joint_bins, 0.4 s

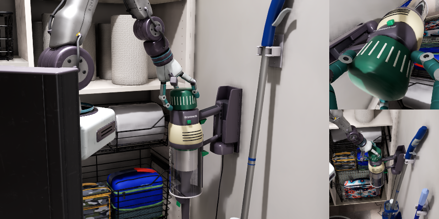R joints 38 14 138 -3 -119, 339 -216 467, 40 -31 -86, 21 95 -25, 80, tips 0 -49 124, 41 23 123, -39 23 123. Torso joints 929. Camera -744 -443 658, 95 24 -20, 25 -97 1

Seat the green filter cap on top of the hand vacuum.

128 127 127 129 128 230 128 116 127 140 135 127 117 135 128 128
